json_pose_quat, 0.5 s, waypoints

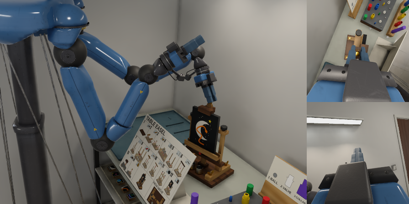R 530 -278 700, 80 -12 58, -14 -99 0, 0. L 684 -99 385, 25 -43 -87, -87 -49 0, 17. Base. Camera 107 -1341 943, 22 89 -40, 97 -22 3
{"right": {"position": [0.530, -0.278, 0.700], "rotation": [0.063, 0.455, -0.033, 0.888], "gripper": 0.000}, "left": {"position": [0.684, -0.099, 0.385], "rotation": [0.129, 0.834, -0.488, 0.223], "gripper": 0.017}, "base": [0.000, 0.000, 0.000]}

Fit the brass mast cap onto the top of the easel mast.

{"right": {"rotation": [0.065, 0.457, -0.032, 0.886]}, "left": {"position": [0.684, -0.099, 0.379], "gripper": 0.000}, "base": [0.000, 0.000, 0.001]}
